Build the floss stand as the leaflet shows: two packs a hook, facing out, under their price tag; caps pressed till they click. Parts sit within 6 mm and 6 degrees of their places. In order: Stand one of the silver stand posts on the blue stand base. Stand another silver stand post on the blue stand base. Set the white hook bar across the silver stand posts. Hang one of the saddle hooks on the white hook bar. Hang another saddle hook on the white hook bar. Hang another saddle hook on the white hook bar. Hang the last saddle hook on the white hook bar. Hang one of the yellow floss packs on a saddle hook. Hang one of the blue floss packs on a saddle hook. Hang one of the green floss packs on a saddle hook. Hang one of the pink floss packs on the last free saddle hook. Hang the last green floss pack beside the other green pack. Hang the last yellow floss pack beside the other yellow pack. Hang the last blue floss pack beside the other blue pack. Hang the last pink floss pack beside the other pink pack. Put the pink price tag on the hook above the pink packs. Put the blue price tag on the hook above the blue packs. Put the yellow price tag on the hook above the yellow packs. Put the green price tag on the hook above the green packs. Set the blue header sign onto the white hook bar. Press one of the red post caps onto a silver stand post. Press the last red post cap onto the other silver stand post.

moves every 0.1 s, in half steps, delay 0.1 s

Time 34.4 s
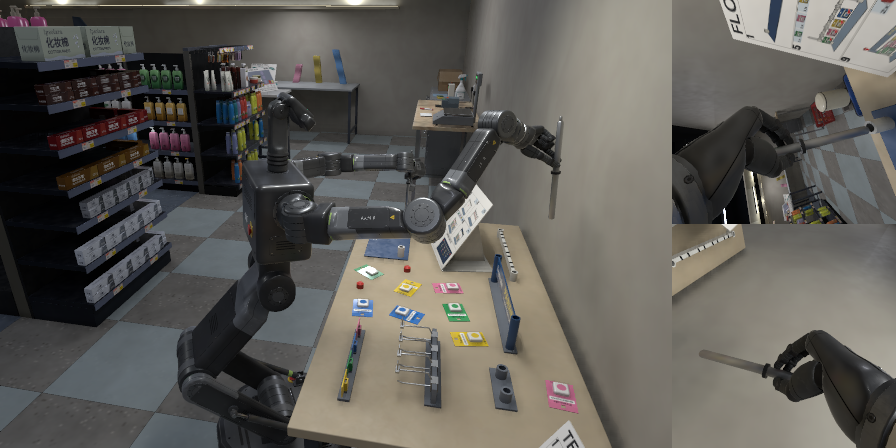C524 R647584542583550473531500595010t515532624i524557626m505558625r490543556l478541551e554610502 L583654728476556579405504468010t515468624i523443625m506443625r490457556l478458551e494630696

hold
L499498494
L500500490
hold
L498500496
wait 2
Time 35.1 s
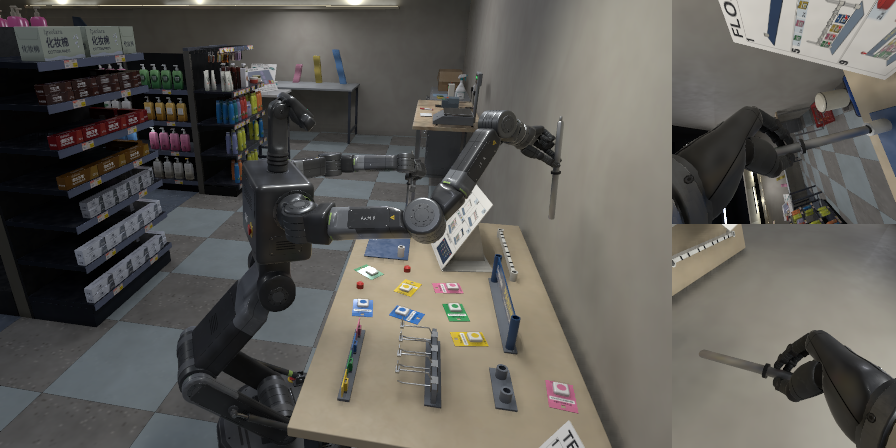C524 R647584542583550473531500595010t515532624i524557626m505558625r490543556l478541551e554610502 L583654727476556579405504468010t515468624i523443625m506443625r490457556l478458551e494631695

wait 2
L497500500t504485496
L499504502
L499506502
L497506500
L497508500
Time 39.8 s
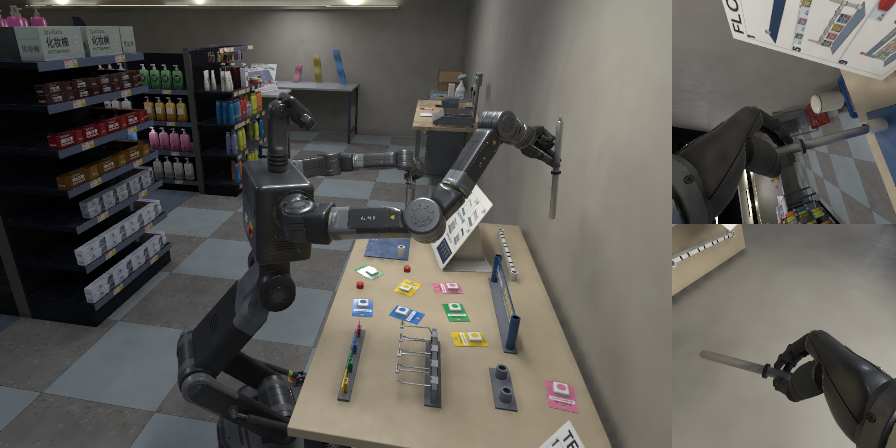C524 R647584542583550473531500595010t515532624i524557626m505558625r490543556l478541551e554610502 L582654728476560577405502468009t515468624i523443625m506444626r490457556l478458551e494630696

L500496503
L504498508
L504498508
L501500506
L499500502
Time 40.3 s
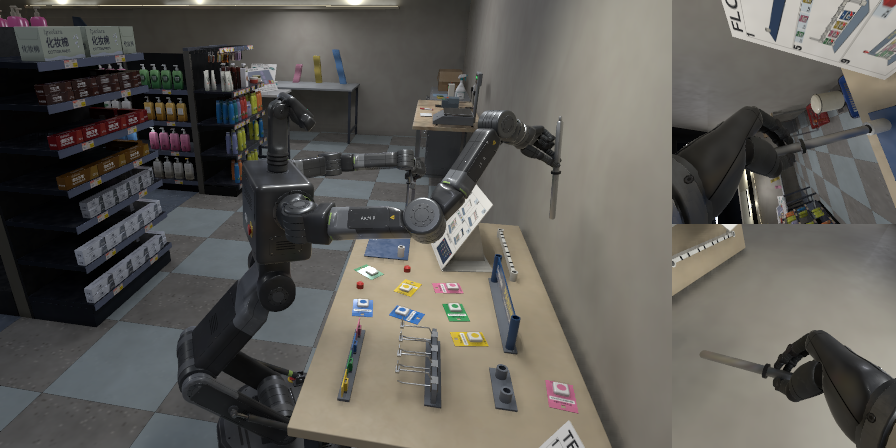C524 R647584542583550473531500595010t515532624i524557626m505558625r490543556l478541551e554610502 L583654729475560577405502468009t515468624i523443625m506444626r490457556l478458551e494630696

hold
hold
Li499509496m499505497
hold
hold
L497500500
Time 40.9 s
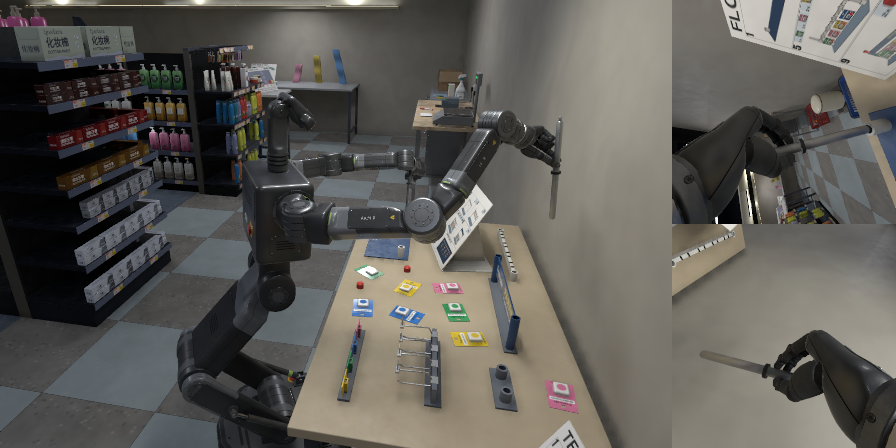C524 R647584542583550473531500595010t515532624i524557626m505558625r490543556l478541551e554610502 L583655729476560577405502468009t515467624i524442625m506444625r490457556l478458551e494631695

L497504500
L497506500
L496506499
L496506499
L497508500
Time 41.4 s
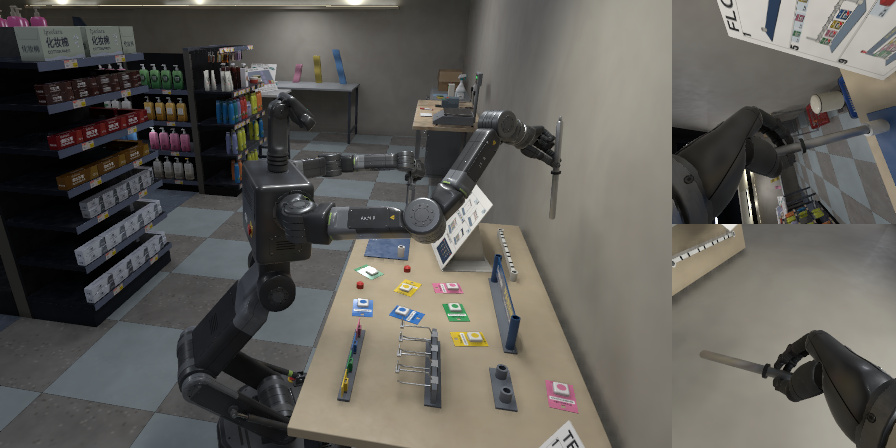C524 R647584542583550473531500595010t515532624i524557626m505558625r490543556l478541551e554610502 L583656729476560577405502468009t516467624i524442625m506444625r490457556l478458551e494631695

L497508500498500499500
L498508499
L497508497
L497510497
L496510499
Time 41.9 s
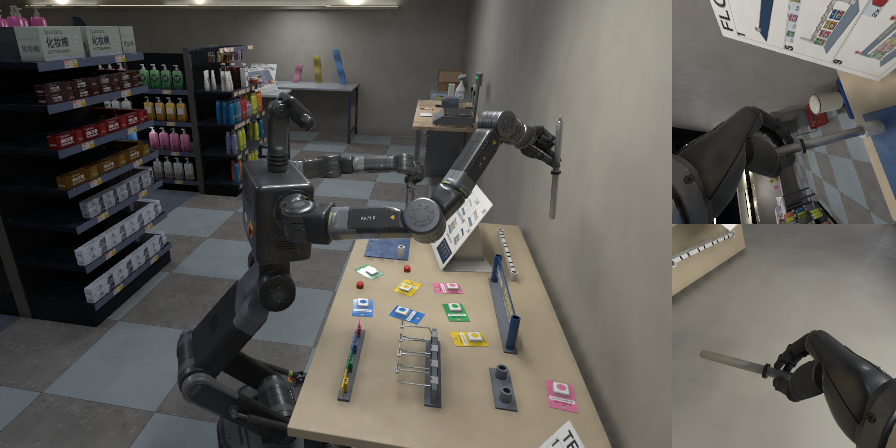C524 R647584542583550473531500595010t515532624i524557626m505558625r490543556l478541551e554610502 L583659729476560576405502468009t516467624i524442625m506444625r490457556l478458551e494633696

L497510500
L497508500t502486496m500504498
L498508499
L498508499
L497508500
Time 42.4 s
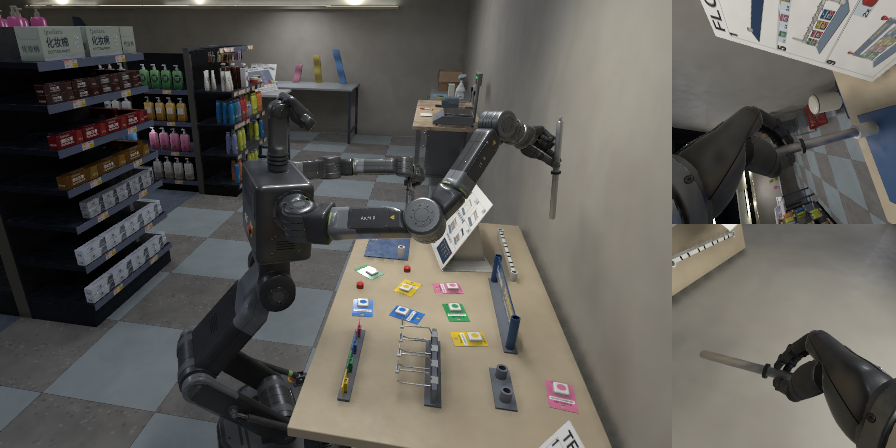C524 R647584542583550473531500595010t515532624i524557626m505558625r490543556l478541551e554610502 L583662729476560576405502468009t516467624i524442625m506444625r490457556l478458551e494634695

L496508499
L496508499
L497510497501500498500
L497506500
L497502500
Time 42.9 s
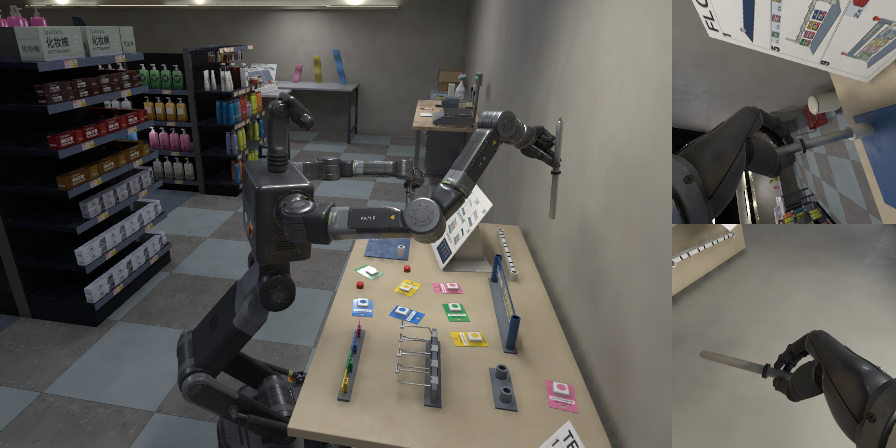C524 R647584542583550473531500595010t515532624i524557626m505558625r490543556l478541551e554610502 L583665729476560576405503468009t516467624i524442625m506444625r490457556l478458551e493636695

hold
hold
Rt502514496i498490496 Lt501493498i499505498m500502499
Lt501500500i500501500m500501500
Lt500501500i500499500m500499500
Lt500501500i500498500m500498500
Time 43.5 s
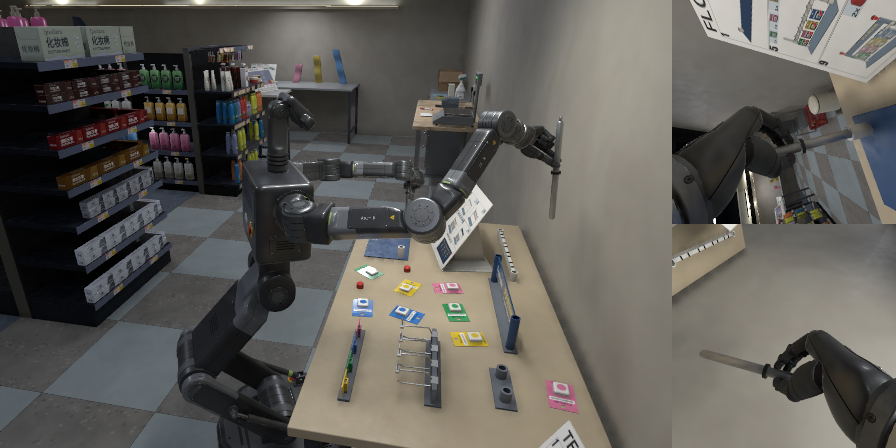C524 R647584542583550473531500595010t515532624i524556626m505557625r490543556l478541551e554610502 L583665729476560577405503468011t515469624i525442625m506443626r490457556l478458551e493636695

Lt500502500i500497500m500497500
Lt500502500i500497500m500497500
Lt500508500i500491500m500489500r500502503l500501503
Rt501516495i498492497 Lt500508500i500490500m500488500r500503504
Lt500506500i499492500r500502507l501502506
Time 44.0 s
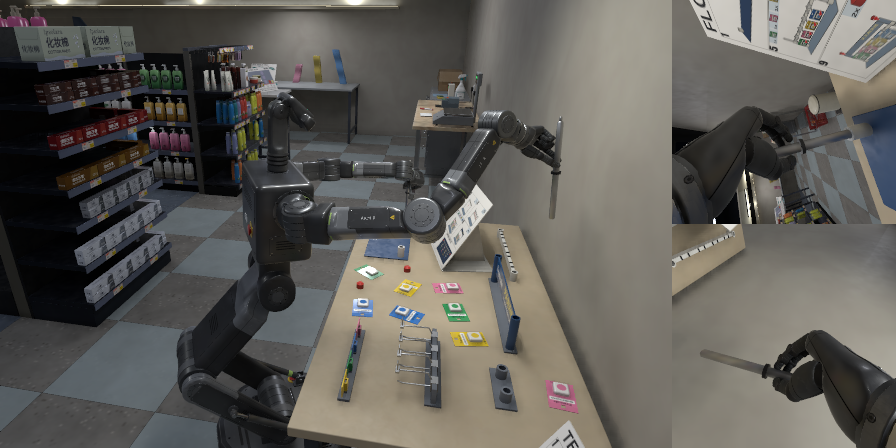C524 R647584542583550473531500595010t515532625i524556626m505557625r490543556l478541551e554610502 L583665729476560577405503468024t515474624i525435625m506436626r490458558l478459552e493636695

Lt500502500
Lr500500504l500500503
Li500499500r500500502l500500502
R484506513500496500500 L499492492m501500500r500500502l500500502
R462524536500486500500 L505480475r500500502
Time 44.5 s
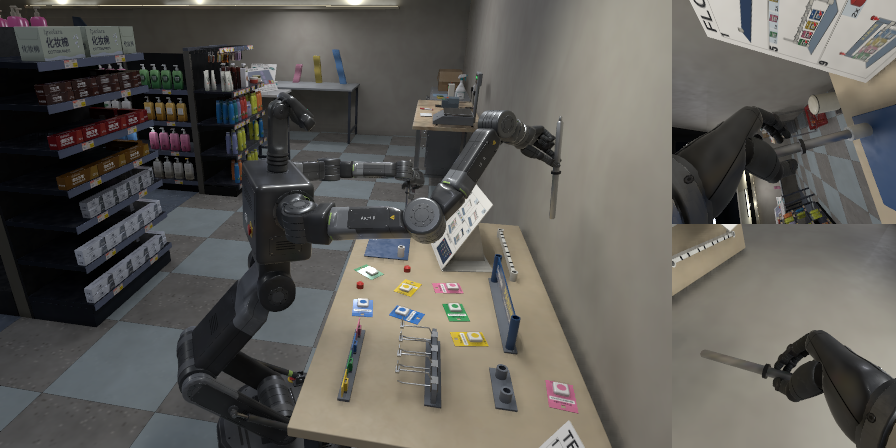C524 R647584542583550473531500595010t515532624i523556626m505557625r490543556l478541551e554610502 L583665729476560577405503468034t515478624i524429625m506429626r490460564l478460558e493636695

R441542560499478502500 L510466459
R428556575500472503500 L513458449
R420560585500468503500 L513458449
R418562588500468503500 L513462456e524478481
R417562589500468503500 L506474471
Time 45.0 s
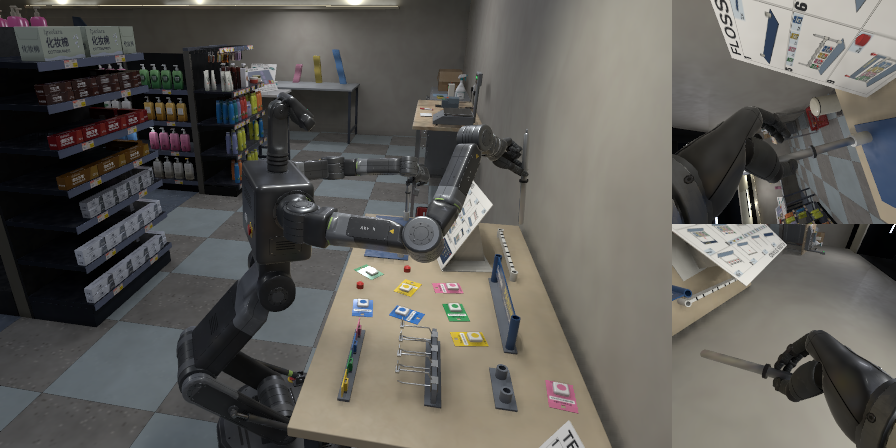C524 R631597560586551492509500600010t515532624i523556626m505557625r490543556l478541551e554620497 L586657718476560577405503468034t515478624i524429625m507429626r490460566l478461559e497633692

R417564589500468503500 L500486487
R417564589500466503500
R418562591500466503500
R419562589500466503500e501534514
R419564589500466503500
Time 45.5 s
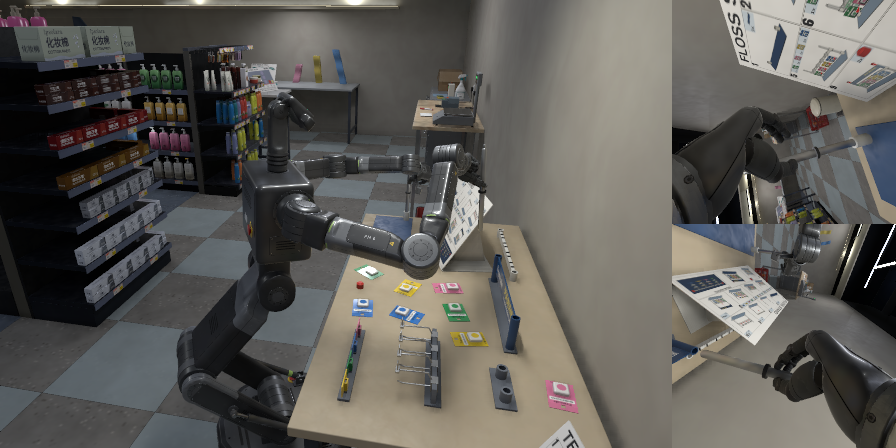C524 R610613584584552516481501598010t515532624i523556626m505557625r490543556l478541551e553632497 L587655716476560577405503468034t515478624i524429625m507429626r490460566l478461559e499631691

R419564586500468503500
R418562588500468503500
R421562588499468502500
R421562588499468502500
R421564588500466503500
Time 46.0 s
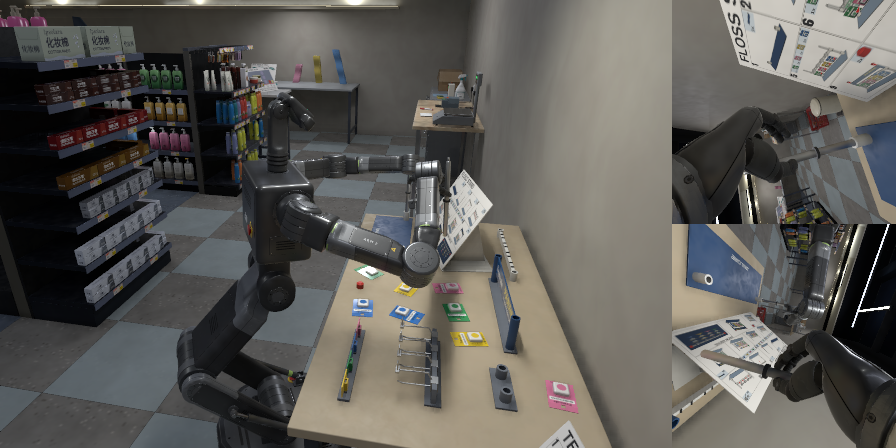C524 R590630607575554538454501589010t515532624i523556626m505557625r490543556l478541551e554641503 L587655716476560577405503468034t515478624i524429625m507429626r490460566l478461559e499631691

R421562588500466503500
R422560586500468503500
R421562588500468503500
R430554577502472501500
R444544562502476501500 L498498499
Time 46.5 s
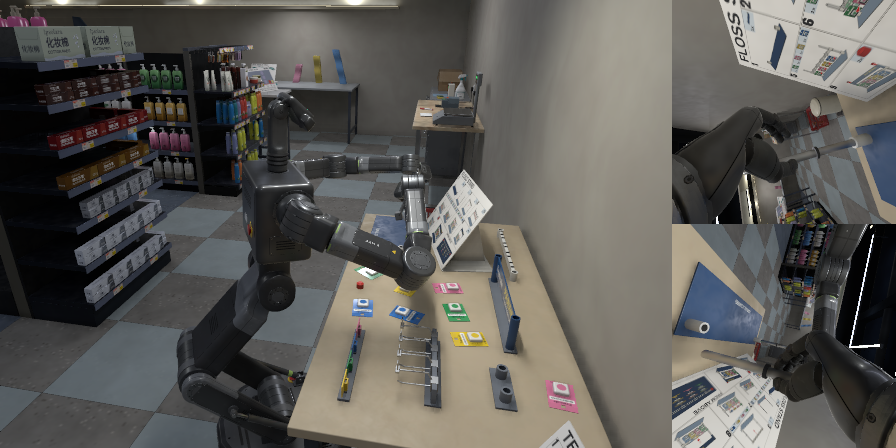C524 R570647631560556558431499572010t515532624i523556626m505557625r490543556l478541551e554651517 L587655716476560577405503468034t515478624i524429625m507429626r490460566l478461559e499631691

R464526538500484500500
R482512516
hold
hold
hold
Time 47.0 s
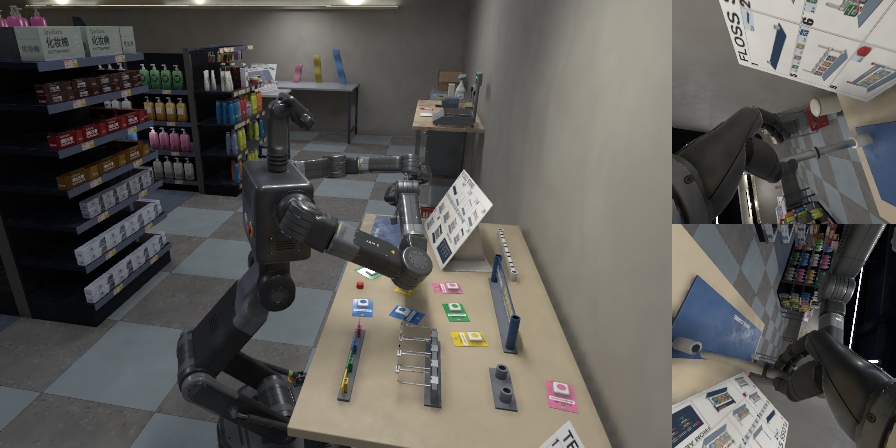C524 R563652638554555563425499566010t514532624i523556626m505557625r490543556l478541551e553655523 L587655716476560577405503468034t515478624i524429625m507429626r490460566l478461559e499631691

hold
R498496499t502516495m500494497
R500496497
R501496496 L500496497
hold
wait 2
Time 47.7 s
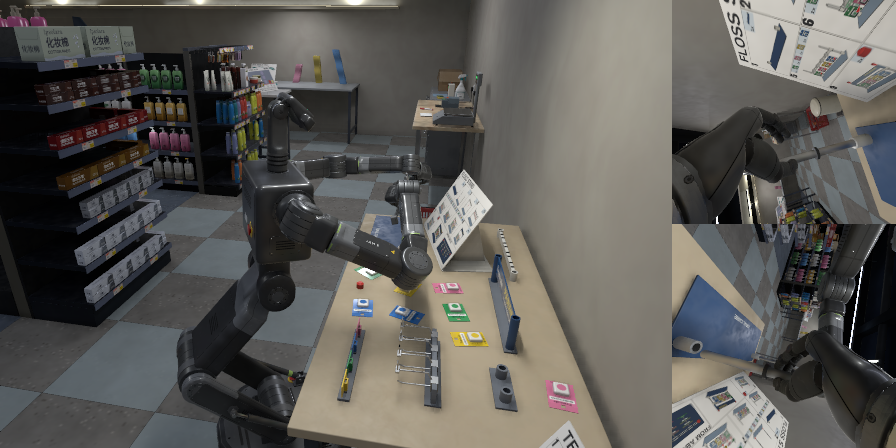C524 R564652637554555563425499566010t515532624i523556626m505557625r490543556l478541551e553655523 L587655716476560577405503468034t515478624i524429625m507429626r490460566l478461559e500631690

R496506499498500506500
R494514498494500511500
R494512498
R497504497
hold
hold
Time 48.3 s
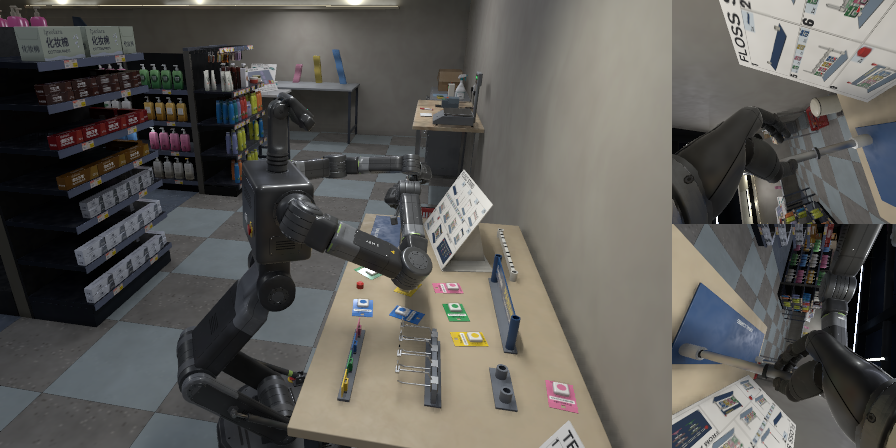C524 R563654637552560561425498566010t515532624i523556626m505557625r490543556l478541551e553656524 L587655716476560577405503468034t515478624i524429625m507429626r490460566l478461559e500631690

hold
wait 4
R500500497
R500502497
R500504497
R498504499
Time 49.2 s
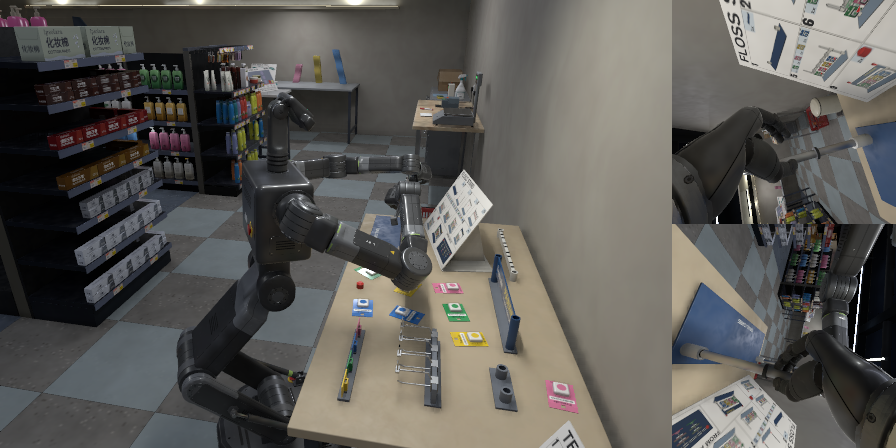C524 R563655637552560561425498566010t515532624i523556626m505557625r490543556l478541551e552656523 L587655716476560577405503468034t515478624i524429625m507429626r490460566l478461559e500631691

R498506499
R498506499
R497508497
R497508497
R497510497
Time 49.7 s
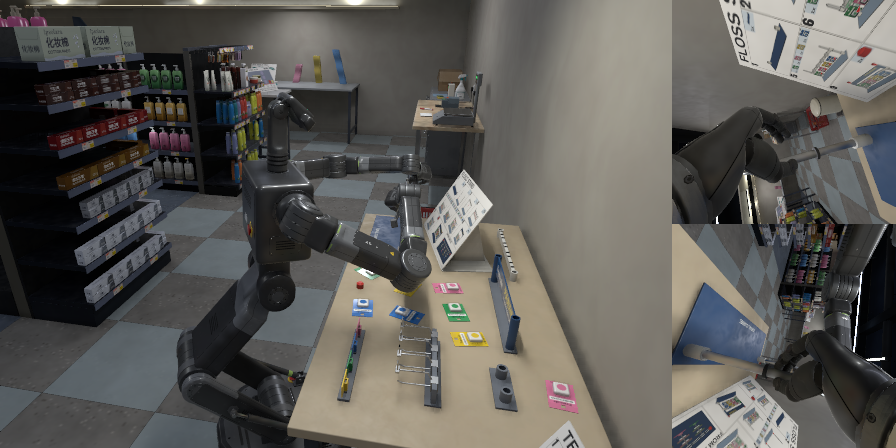C524 R563657637552560561425497566010t515532624i523556626m505557625r490543556l478541551e552657523 L587655716476560577405503468034t515478624i524429625m507429626r490460566l478461559e500631691

R498510499
R498510499
R498508499
R497508497
R497508497
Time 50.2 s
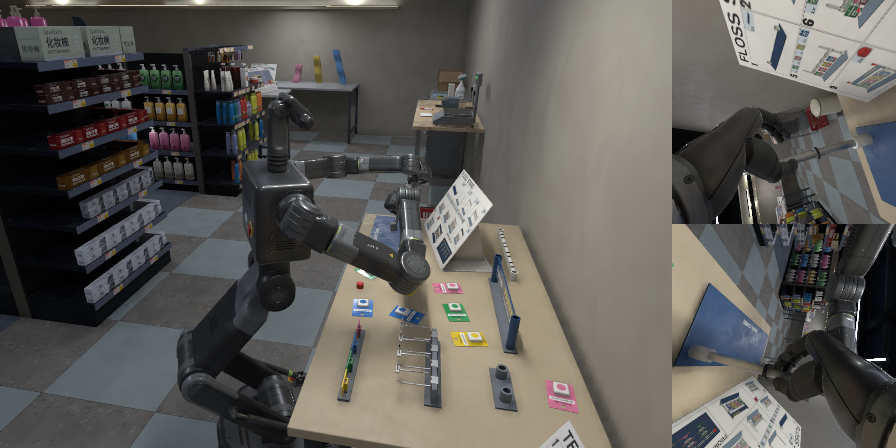C524 R563660637552560561425498566010t515532624i523556626m505557625r490543556l478541551e551659523 L587655716476560577405503468034t515478624i524429625m507429626r490460566l478461559e500631690

R497508497
R498508499
R498510499
R498510499
R497510497
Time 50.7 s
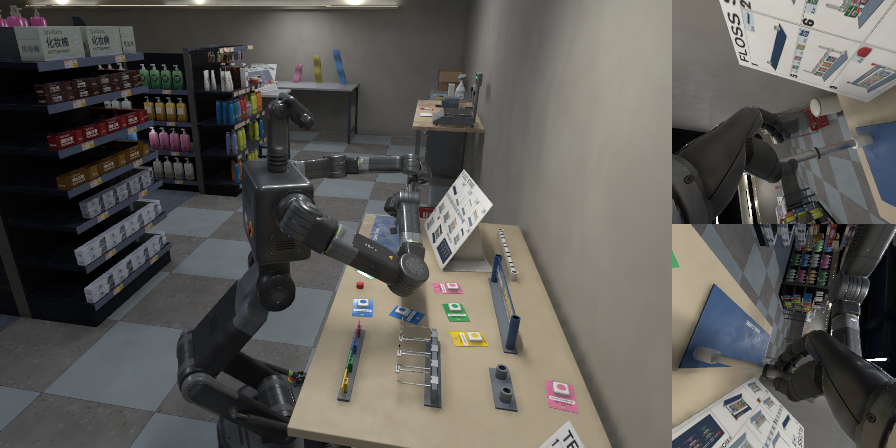C524 R563663637552560561425498566010t515532624i523556626m505557625r490543556l478541551e550660522 L587655716476560577405503468034t515478624i524429625m507429626r490460566l478461559e500631690

R498508496
R497506497
hold
hold
R500500497498500499500
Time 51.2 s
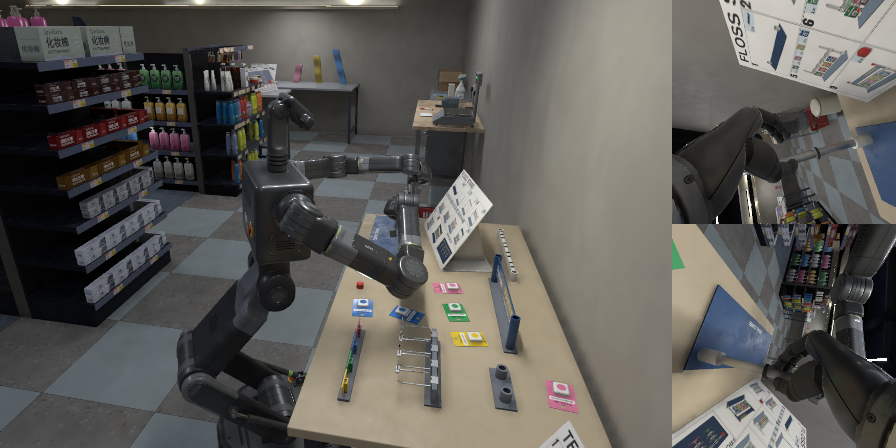C524 R563665637552560561425498566010t514532624i523556626m505557625r490543556l478541551e550661522 L587655716476560577405503468034t515478624i524429625m507429626r490460566l478461559e500631690

hold
Rt502512496i499494498m500495498
R498500499t501504499i500498499m500498499
Rt500499500i500501500m500501500
Rt500499500i500501500m500502500
Rt500498500i500502500m500502500
Rt500498500i500503500m500502500
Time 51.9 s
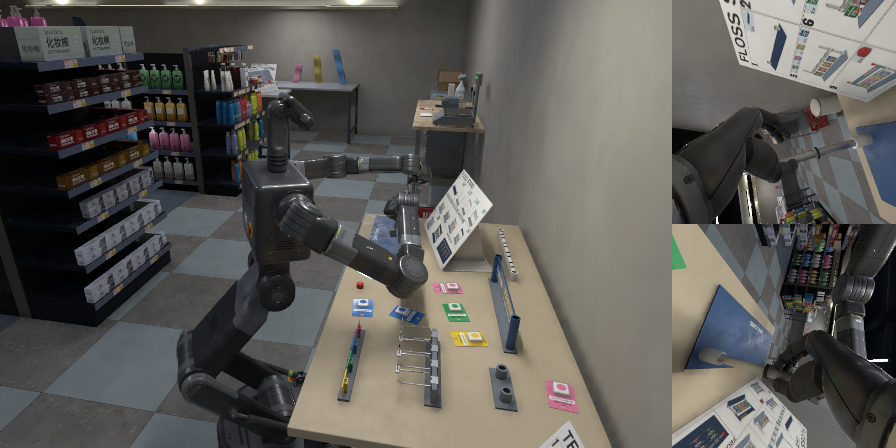C524 R563666637552560561425498566013t514530625i524557626m505559625r490543556l478541551e550661522 L587655716476560577405503468034t515478624i524429625m507429626r490460566l478461559e500631690

Rt500495500i500507500m500506500r500499501l500499501
Rt501491500i500513500m500511500r500499502l501498503
Rt501494500r500498506l501498505
Rm501507500r500499504
hold
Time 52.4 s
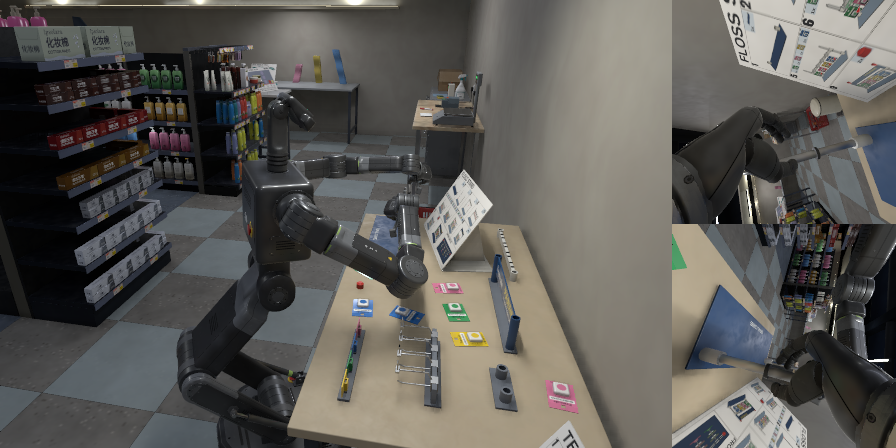C524 R563666637552560561425498566032t515522625i524569626m506569625r490542558l479539554e550661522 L587655716476560577405503468034t515478624i524429625m507429626r490460566l478461559e500631690

Rr500498503l500500502
R497494495r500498503 L497492497
R484480482r500499503l500500502 L497468497
R468462463502502501500t500504500i500496500m500497500r500501503l500500503 L498436499
R455448448499508504500i500497500m500499500 L500408497
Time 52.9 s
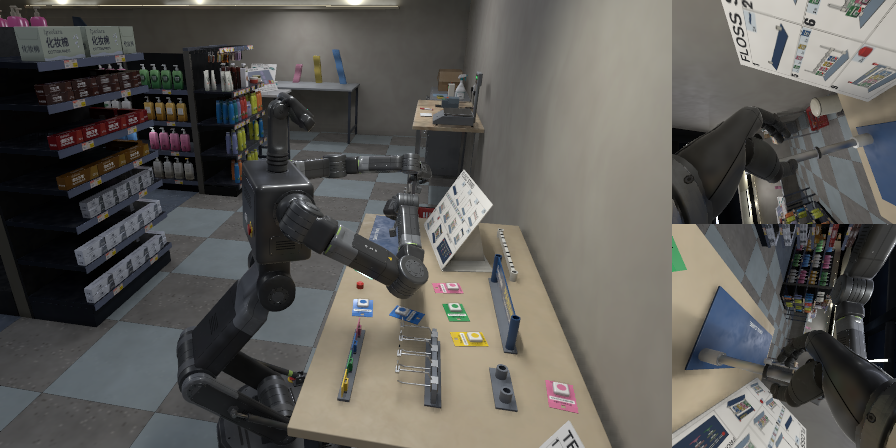C524 R562664636552560561425498566035t515522625i524571626m506572625r490539564l478539557e550661521 L587653716476560577405503468034t515478624i524429625m507429626r490460566l478461559e500630691

R453446444496518512500t501509498i500495499m500496499r500501500l501500500 L498394496
R477462455494534523500t500501500i500498500m500499500r500500501l501500500 L498390496
R508480462493548533500i500500499m500498500 L497392500e513444485
R541494443494554536500i500501500r500500501 L499412502e509448486
R566494417496556536500t500499500 L500432500
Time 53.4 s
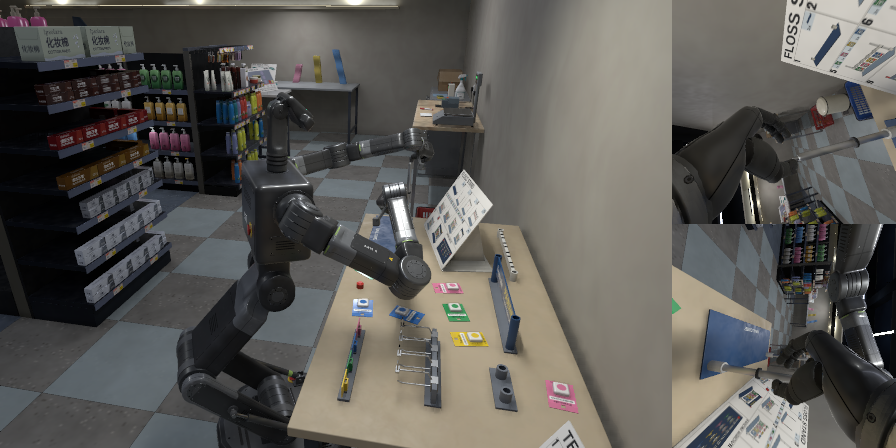C524 R556655624554569547442491581026t515527624i524567625m506569625r490540566l479539559e551658515 L587628716476560576405503468034t515478624i524429625m507429626r490460566l478461559e502618688

R578496396499556536500 L497462497
R581494391501554534500
R583496389499556533500
R582496394499556533500
R580496395500556531500
